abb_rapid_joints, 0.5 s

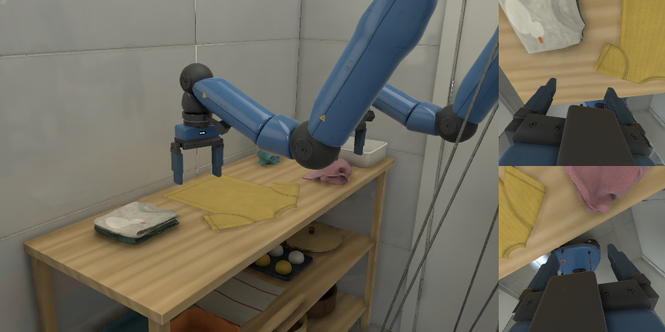R joints -9 18 93 0 -110 9, 530 -148 132, 0 0 -100, 0 -100 0, 94. L joints 19 21 93 0 -114 -19, 523 364 158, 0 0 -100, 0 -100 0, 94. Torso joints 730. Base. Camera -407 880 526, 77 -55 -31, -58 -82 2
T_ROB_R: MoveAbsJ [-8.5,17.6,92.6,0.0,-110.2,8.5], vmax, fine, tool0;
T_ROB_R: g_MoveTo 94.0;
T_ROB_L: MoveAbsJ [18.5,20.6,93.1,0.0,-113.7,-18.5], vmax, fine, tool0;
T_ROB_L: g_MoveTo 94.0;
Set_torso [730.1];
Set_base [0.0,0.0,0.0];

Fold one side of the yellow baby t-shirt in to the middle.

Set_base [75.4,-33.1,3.8];
